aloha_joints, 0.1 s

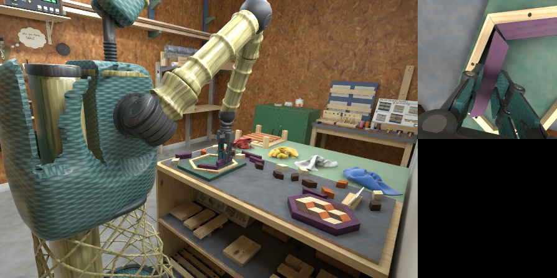R joints 137 11 26 123 -55 -32 53, 589 -85 84, -1 -1 -100, -18 98 -1, 23. Torso joints 596. Base. Camera -304 -841 508, 69 68 -27, 71 -70 4
[2.391, 0.194, 0.447, 2.152, -0.957, -0.553, 0.920, 0.21, 0.596, 0.000, 0.000, 0.000]

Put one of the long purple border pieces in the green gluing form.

[2.375, 0.172, 0.427, 2.154, -0.974, -0.520, 0.962, 0.13, 0.596, 0.000, 0.000, 0.000]
